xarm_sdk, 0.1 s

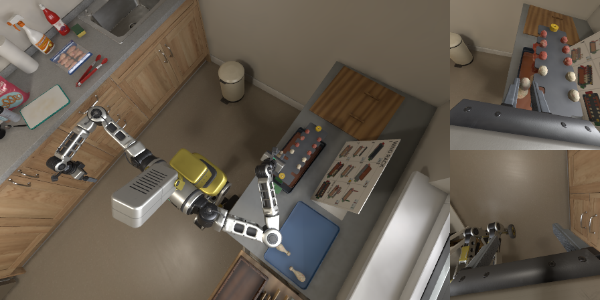R 308 -458 178, 0 0 -100, 0 -100 0, 110. L -420 311 169, -77 3 -63, 3 100 1, 24. Base. Camera -27 381 1281, -20 -27 -94, -62 78 -9
right.set_servo_cartesian([307.8, -458.4, 177.5, 179.9, 0.0, 0.0])
right.set_gripper_position(850)
left.set_servo_cartesian([-419.5, 311.4, 169.4, 179.5, -50.6, 178.7])
left.set_gripper_position(183)
base.move(0.0, 0.0, 0.0)

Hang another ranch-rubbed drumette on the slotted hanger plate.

right.set_servo_cartesian([307.5, -458.4, 177.6, 179.9, 0.0, 0.0])
left.set_servo_cartesian([-417.9, 323.0, 169.4, 179.5, -50.6, 178.7])
left.set_gripper_position(0)
base.move(-0.1, 0.0, 0.0)
